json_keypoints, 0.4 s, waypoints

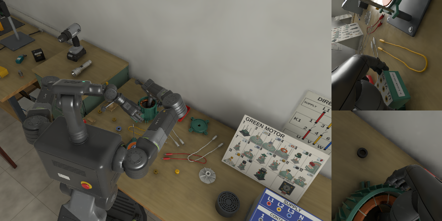R 605 -79 45, -23 8 -97, 92 -32 -25, 47, tips 15 16 124, 21 78 126, 4 78 125, -12 79 122, -27 81 109. L 480 -17 63, 44 -22 -87, 46 89 0, 82, tips 15 2 125, 23 -95 126, 6 -95 125, -10 -40 66, -21 -39 60. Base. Camera -408 -444 1225, 64 18 -75, 32 -95 5
{"right": {"points": [633.1, -88.4, 161.1, 574.6, -68.3, 53.0, 636.0, -89.4, 36.5], "thumb": [15.1, 15.9, 124.0], "index": [21.0, 77.7, 125.5], "middle": [3.9, 78.1, 125.1], "ring": [-12.1, 79.1, 121.6], "little": [-27.4, 80.6, 109.3]}, "left": {"points": [427.0, 10.3, 167.5, 503.0, 28.6, 63.2, 456.6, -61.9, 63.1], "thumb": [14.7, 1.6, 124.7], "index": [23.4, -95.4, 125.8], "middle": [6.5, -94.8, 125.4], "ring": [-9.7, -40.4, 66.1], "little": [-21.2, -39.1, 59.7]}, "base": [0.0, 0.0, 0.000]}

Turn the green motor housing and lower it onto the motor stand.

{"right": {"points": [633.2, -88.3, 161.2, 581.8, -70.7, 51.1, 628.8, -86.9, 38.5], "thumb": [15.2, 22.9, 124.1], "index": [20.9, 68.1, 125.5], "middle": [4.0, 68.9, 125.1], "ring": [-12.1, 70.1, 121.6], "little": [-27.5, 72.1, 109.3]}, "left": {"points": [426.3, 11.0, 166.9, 500.2, 23.0, 63.1, 459.6, -56.2, 63.1], "thumb": [14.9, -4.7, 124.7], "index": [23.3, -89.9, 125.8], "middle": [6.4, -85.7, 125.4], "ring": [-9.8, -40.4, 65.6], "little": [-20.6, -38.7, 60.1]}, "base": [-0.2, 0.0, 0.000]}
